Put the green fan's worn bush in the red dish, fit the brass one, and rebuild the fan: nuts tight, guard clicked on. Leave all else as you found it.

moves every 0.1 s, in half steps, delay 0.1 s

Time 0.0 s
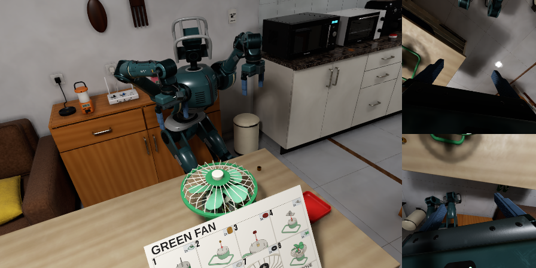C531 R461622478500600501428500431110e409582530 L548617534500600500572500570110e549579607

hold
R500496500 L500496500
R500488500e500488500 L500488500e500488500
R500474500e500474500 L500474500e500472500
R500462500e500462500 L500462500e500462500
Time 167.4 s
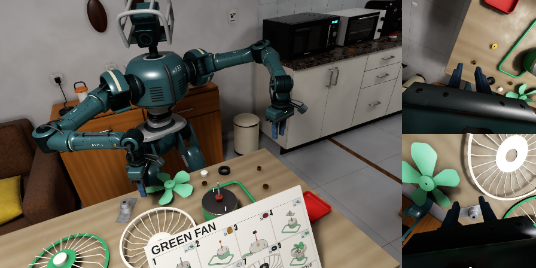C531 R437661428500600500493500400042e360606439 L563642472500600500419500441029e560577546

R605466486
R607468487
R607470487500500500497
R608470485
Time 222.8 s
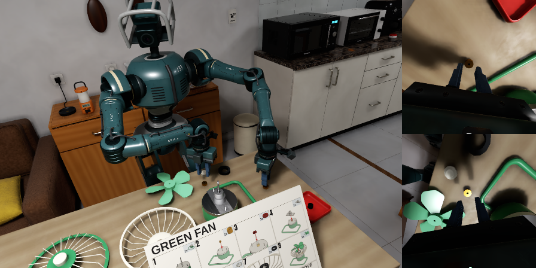C531 R486678459500600500594500465028e415619434 L548679449500600500452500412029e547599519

hold
R501500498
hold
hold
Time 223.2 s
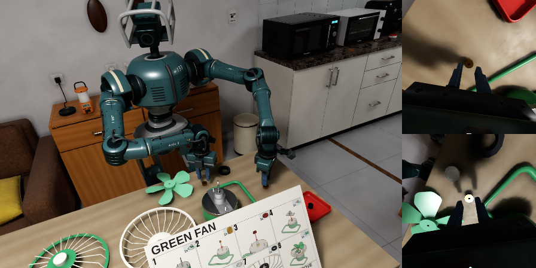C531 R486680460500600500595500469028e415620434 L548679449500600500452500412029e547599519

hold
R498500499
hold
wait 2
R500518500500498500500
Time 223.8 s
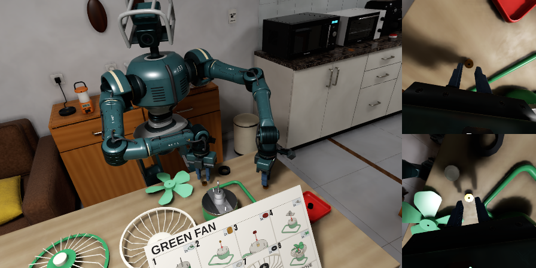C531 R486680460500600500595500468028e415620434 L548679449500600500452500412029e547599519

R500534500500496500500
R500534500500494500500
R500524500501494498500
R500514500
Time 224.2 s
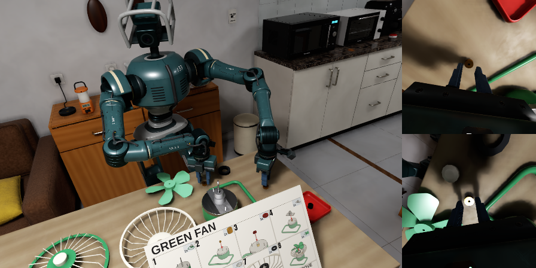C531 R486685460500600500596500471028e415622435 L548679449500600500452500412029e547599519

R500504500500500500500
hold
R500498500500500500472
hold
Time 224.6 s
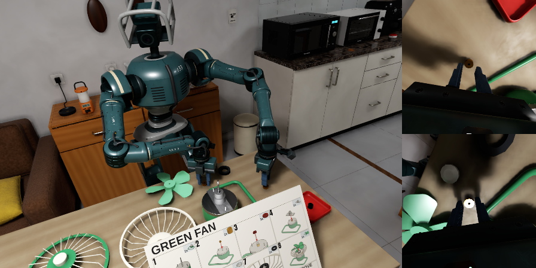C531 R486687460500600500596500472028e415623435 L548679449500600500452500412029e547599519

hold
hold
hold
hold
R500482500
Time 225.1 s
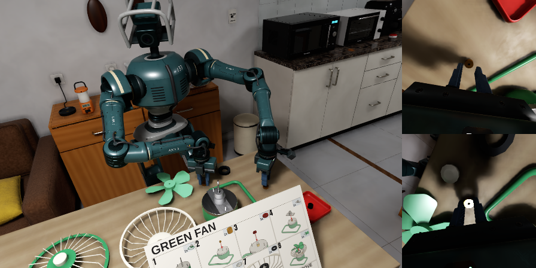C531 R486687460500600500596500472020e415623435 L548679449500600500452500412029e547599519

R501462496500498500500
R509440479500486500500
R515428461500474500500
R518424448500468500500
